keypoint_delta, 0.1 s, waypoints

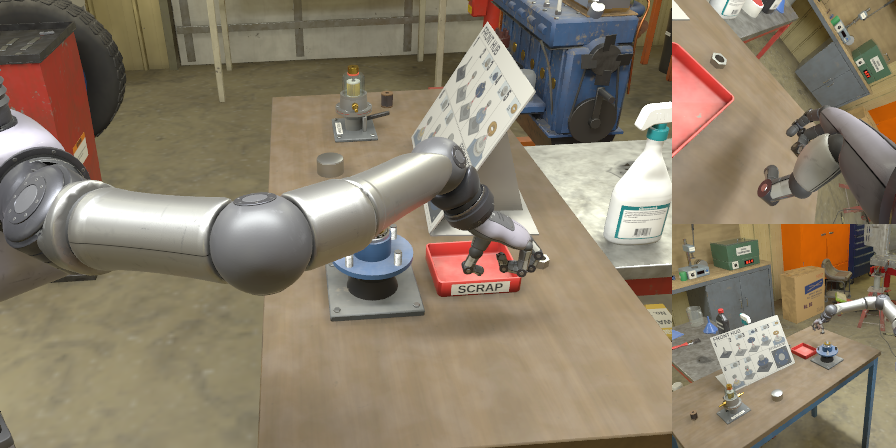R 210 528 720, 0 100 1, 100 0 -2, 28, tips 13 11 90, 13 68 92, 5 36 62, -8 34 55. Base. Camera 619, -1 52 85, 100 3 0

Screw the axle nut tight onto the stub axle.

R498498498495501500504501501t500500500i500500500m500500500r500500500 B521503529
